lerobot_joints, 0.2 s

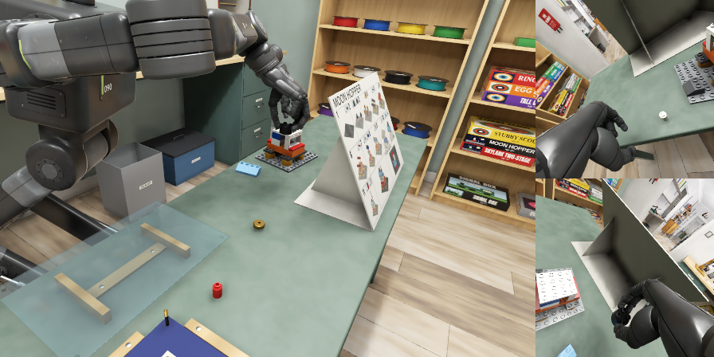R joints 111 25 -94 107 63 -83 86, 536 -27 921, 0 0 -100, 100 -3 0, 24, tips 15 26 124, 24 65 126, 6 66 124, -10 43 56, -22 42 50. L joints 117 66 -121 96 81 -40 24, 577 369 821, 0 0 -100, -98 21 0, 17, tips 15 -25 124, 15 -69 125, 6 -44 74, -10 -40 66, -21 -39 60. Torso joints 190. Base. Camera 492 -760 1173, 1 87 -49, 100 3 8
{"right_j1.pos": 111.0, "right_j2.pos": 25.0, "right_j3.pos": -94.3, "right_j4.pos": 106.5, "right_j5.pos": 63.3, "right_j6.pos": -83.3, "right_j7.pos": 85.7, "right_grip.pos": 25, "right_thumb_x.pos": 14.7, "right_thumb_y.pos": 26.4, "right_thumb_z.pos": 124.1, "right_index_x.pos": 24.2, "right_index_y.pos": 65.0, "right_index_z.pos": 125.5, "right_middle_x.pos": 5.5, "right_middle_y.pos": 65.7, "right_middle_z.pos": 124.5, "right_ring_x.pos": -10.0, "right_ring_y.pos": 42.9, "right_ring_z.pos": 55.7, "right_little_x.pos": -22.0, "right_little_y.pos": 42.0, "right_little_z.pos": 50.4, "left_j1.pos": 116.6, "left_j2.pos": 65.7, "left_j3.pos": -120.9, "left_j4.pos": 95.9, "left_j5.pos": 80.9, "left_j6.pos": -39.6, "left_j7.pos": 23.9, "left_grip.pos": 17, "left_thumb_x.pos": 15.2, "left_thumb_y.pos": -24.8, "left_thumb_z.pos": 123.9, "left_index_x.pos": 15.3, "left_index_y.pos": -69.1, "left_index_z.pos": 125.4, "left_middle_x.pos": 6.3, "left_middle_y.pos": -43.9, "left_middle_z.pos": 74.2, "left_ring_x.pos": -9.9, "left_ring_y.pos": -40.3, "left_ring_z.pos": 65.8, "left_little_x.pos": -21.3, "left_little_y.pos": -39.3, "left_little_z.pos": 59.5, "t1.pos": 189.7, "forward.pos": 0.0, "left.pos": 0.0, "turn_left.pos": 0.0}

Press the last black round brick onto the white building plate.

{"right_j1.pos": 110.8, "right_j2.pos": 11.5, "right_j3.pos": -93.8, "right_j4.pos": 97.6, "right_j5.pos": 64.1, "right_j6.pos": -87.3, "right_j7.pos": 92.1, "right_grip.pos": 10, "right_thumb_x.pos": 17.6, "right_thumb_y.pos": 49.3, "right_thumb_z.pos": 117.1, "right_index_x.pos": 22.2, "right_index_y.pos": 53.0, "right_index_z.pos": 121.7, "right_middle_x.pos": 5.5, "right_middle_y.pos": 56.9, "right_middle_z.pos": 121.0, "right_ring_x.pos": -10.3, "right_ring_y.pos": 42.4, "right_ring_z.pos": 56.0, "right_little_x.pos": -21.3, "right_little_y.pos": 41.2, "right_little_z.pos": 51.0, "left_j1.pos": 116.6, "left_j2.pos": 65.7, "left_j3.pos": -120.9, "left_j4.pos": 95.9, "left_j5.pos": 80.8, "left_j6.pos": -39.5, "left_j7.pos": 23.9, "left_grip.pos": 18, "left_thumb_x.pos": 15.4, "left_thumb_y.pos": -24.6, "left_thumb_z.pos": 123.9, "left_index_x.pos": 15.1, "left_index_y.pos": -69.4, "left_index_z.pos": 125.4, "left_middle_x.pos": 6.4, "left_middle_y.pos": -43.9, "left_middle_z.pos": 74.5, "left_ring_x.pos": -9.9, "left_ring_y.pos": -40.4, "left_ring_z.pos": 65.8, "left_little_x.pos": -21.0, "left_little_y.pos": -39.5, "left_little_z.pos": 58.7, "t1.pos": 190.2, "forward.pos": 0.0, "left.pos": 0.0, "turn_left.pos": 0.0}
